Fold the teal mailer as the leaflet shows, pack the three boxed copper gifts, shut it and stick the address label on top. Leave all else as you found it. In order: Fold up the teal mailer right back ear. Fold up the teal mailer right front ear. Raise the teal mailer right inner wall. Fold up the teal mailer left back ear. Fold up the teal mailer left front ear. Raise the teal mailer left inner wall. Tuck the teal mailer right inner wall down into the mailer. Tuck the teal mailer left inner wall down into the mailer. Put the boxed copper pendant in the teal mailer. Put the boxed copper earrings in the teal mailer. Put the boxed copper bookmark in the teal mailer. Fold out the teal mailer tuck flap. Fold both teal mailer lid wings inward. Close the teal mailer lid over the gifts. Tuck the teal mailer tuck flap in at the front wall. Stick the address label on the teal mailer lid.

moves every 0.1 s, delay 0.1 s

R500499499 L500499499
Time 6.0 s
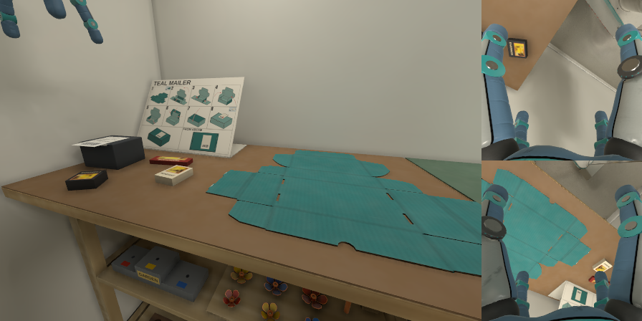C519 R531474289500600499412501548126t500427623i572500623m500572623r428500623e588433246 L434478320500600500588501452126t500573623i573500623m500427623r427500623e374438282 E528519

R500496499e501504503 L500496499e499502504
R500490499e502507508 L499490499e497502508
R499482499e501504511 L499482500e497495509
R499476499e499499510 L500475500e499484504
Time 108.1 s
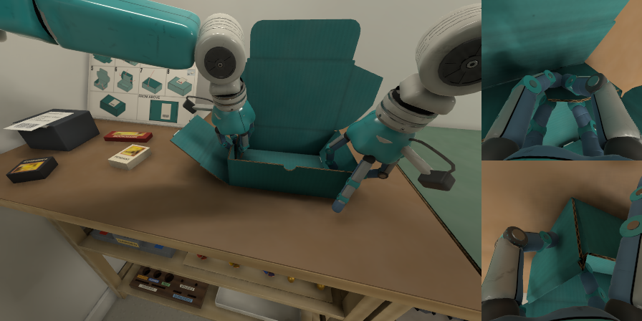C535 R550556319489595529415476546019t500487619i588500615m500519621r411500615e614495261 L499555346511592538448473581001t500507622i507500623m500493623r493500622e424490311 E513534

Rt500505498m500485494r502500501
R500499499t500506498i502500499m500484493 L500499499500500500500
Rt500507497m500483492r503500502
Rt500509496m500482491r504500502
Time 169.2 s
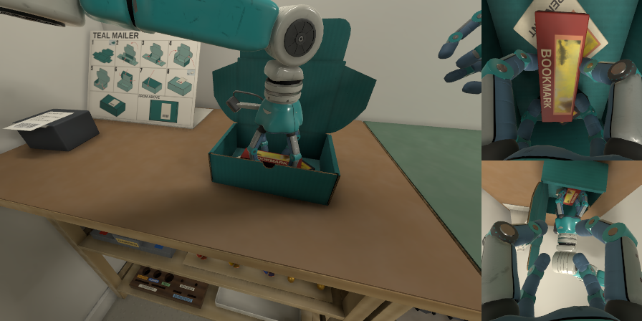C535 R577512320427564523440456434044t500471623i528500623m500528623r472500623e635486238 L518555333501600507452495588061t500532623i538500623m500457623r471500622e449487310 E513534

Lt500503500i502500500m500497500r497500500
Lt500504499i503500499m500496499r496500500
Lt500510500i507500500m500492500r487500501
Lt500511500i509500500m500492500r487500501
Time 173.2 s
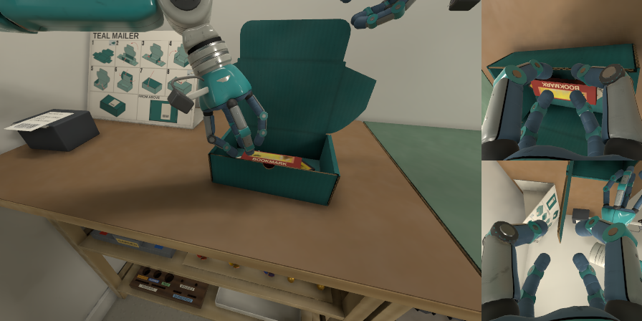C535 R543494344430564531434456439044t500471623i528500623m500528623r472500623e613477265 L502542322540590484412533465032t500523623i522500623m500477623r477500623e411491309 E513534

R483512507 L495500494495485497500
R483513506 L499505495497491498500
R485513506500500500500 L504511497
R491507503 L507513497500499500500e507505501
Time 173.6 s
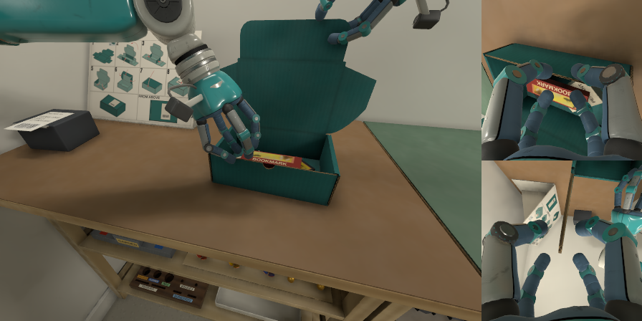C535 R536500348430564531434456439044t500471623i528500623m500528623r472500623e608480269 L501544320545588486420534451032t500523623i522500623m500477623r477500623e408494307 E513534

L508513497
R500498499 L507512497
L506511496
L504506498
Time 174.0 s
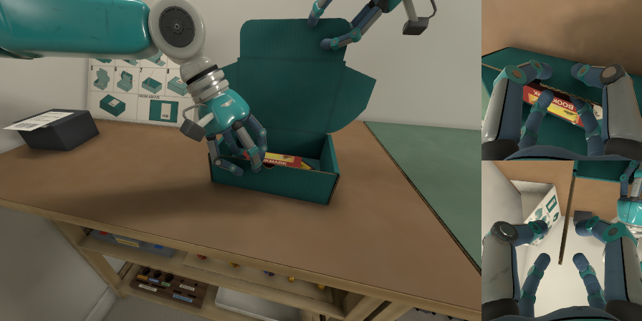C535 R535501348430564531434456439044t500471623i528500623m500528623r472500623e607480269 L504550319545588486420533450032t500523623i522500623m500477623r477500623e411496307 E513534

hold
L500499499
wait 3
Rt500505500i495500500m500494500r505500500 Lt500495500i495500500m500505500r505500500
hold
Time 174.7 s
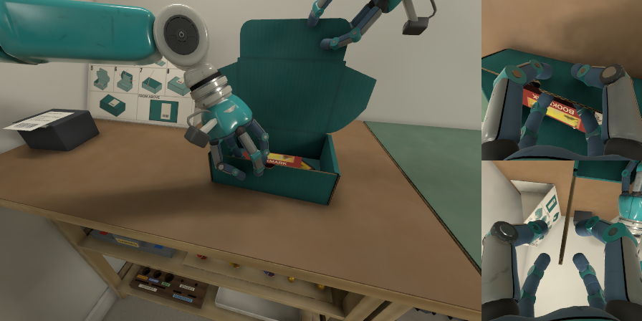C535 R535501348430564531434456439044t500471623i528500623m500528623r472500623e607480269 L505551319545588487420534450032t500523623i522500623m500478623r478500623e411497307 E513534

Rt500505500i495500500m500494500r506500500 Lt500495500i494500500m500505500
Rt500505500i495500500m500494500r506500500 Lt500495500i494500500m500506500r505500500
Rt500505500i495500500m500494500r506500500 Lt500495500i494500500m500506500r505500500
Rt500505500i495500500m500494500r506500500 Lt500495500i494500500m500506500r505500500
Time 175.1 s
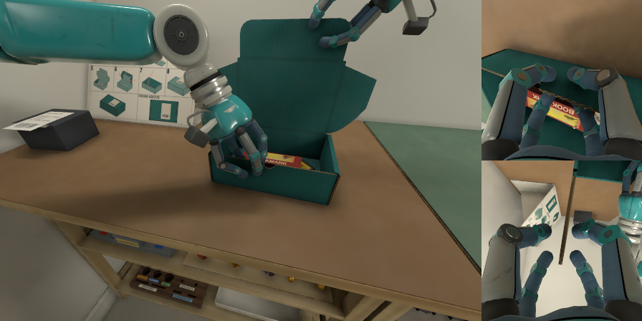C535 R535501348430564531434456439030t500478623i522500623m500521624r478500624e607480269 L505551319545588487420534450019t500516623i516500624m500484624r483500623e411497307 E513534

Rt500505500i495500500m500494500r506500500 Lt500495500i494500500m500506500r505500500
Rt500505500i495500500m500494500r506500500 Lt500495500i494500500m500506500r505500500
Rt500505500i495500500m500494500r506500500 Lt500495500i494500500m500506500r505500500
Rt500505500i495500500m500493499r506500499 Lt500495500i493500499m500501499r506500500
